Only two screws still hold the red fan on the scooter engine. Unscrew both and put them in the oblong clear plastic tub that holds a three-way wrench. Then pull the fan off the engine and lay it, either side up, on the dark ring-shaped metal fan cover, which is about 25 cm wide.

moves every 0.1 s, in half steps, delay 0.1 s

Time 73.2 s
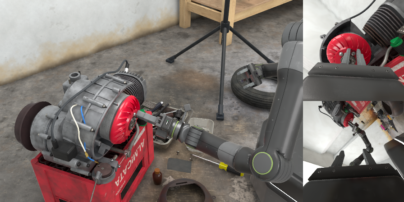C536 R595700567437477426538574445059e669674560 L480676479410480539504585553018e575665404

L500506500397478544500
L498506500401480541489
L500502500430486531500
L500500500470494515500
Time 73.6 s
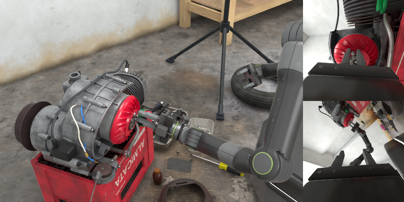C536 R595700567437477426538574444059e669674560 L480678479410481540471593479018e575666404

L502496500523504491500
L502494500572514469500
L502490500597520459500
L502490498603522456500
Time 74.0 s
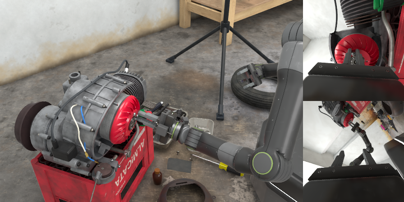C536 R595700567437477426538574444059e669674560 L480677479410480539475596491012e575666405

L501490496603522456500
L501490496601522457510
L499492496570514469507
hold
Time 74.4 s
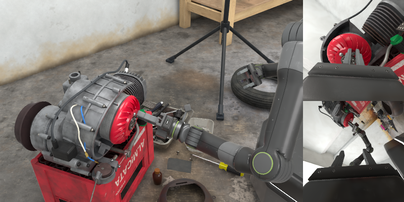C536 R595700567437477426538574444059e669674560 L480676478410480539511577563012e575665404

L500498500473494512500
L503502504428486531500
L503504506405480542500
L501506504400478545500
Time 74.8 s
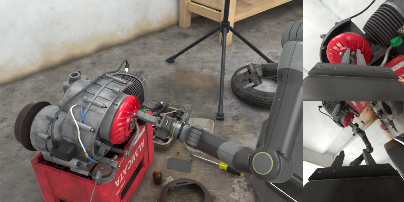C536 R595700567437477426538574445059e669674560 L480676478410481539505585553019e575665404

L500506500399478543500
L500506498401480541489
L500504500429486529500
L500502500470494513500
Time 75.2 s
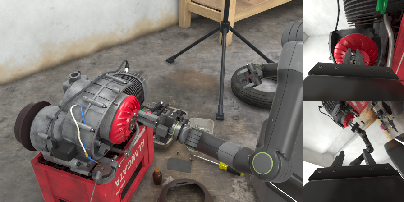C536 R595700567437477426538574444059e669674560 L480677479410481539471593479013e575666405

L502498500523504491500
L502494502570514469495
L502490500597520459500
L502490498603522456500
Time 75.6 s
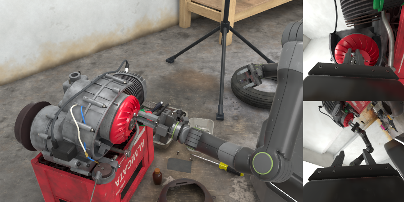C536 R595700567437477426538574444059e669674560 L480677479410481539475596490012e575666405

L501490496603522456504
L499490496601522457510
L499492496571514471507
hold
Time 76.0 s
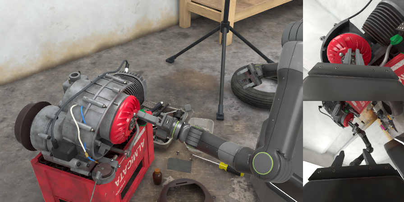C536 R595700567437477426538574444059e669674560 L480676478410481539511577563012e575665403

L500498500475494512500
L501502504430486531500
L503504506405480540500
L503506504397478544500
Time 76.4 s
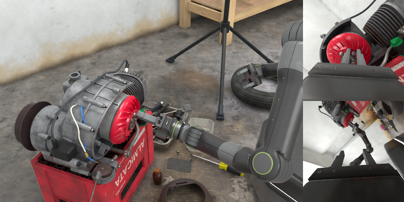C536 R595700567437477426538574445059e669674560 L480676478410480539504585553019e575665404

L500506500399478543500
L498506498401480543500
L500502500432486530500
L500500500471494512500
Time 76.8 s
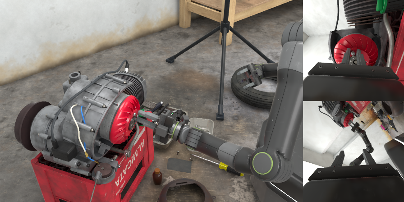C536 R595700567437477426538574444059e669674560 L480678479410481539471593479019e575666405

L502498500
hold
L502498500500500500489
hold
hold
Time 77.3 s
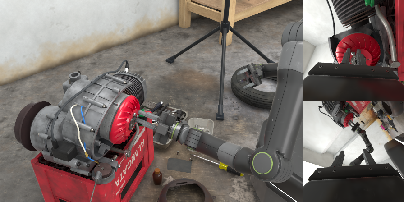C536 R595700567437477426538574444059e669674560 L480678479410481540466588466019e575666405

L502494500529506488500
L502492500570514469500
L502490500595520460500
L502490498603522456495
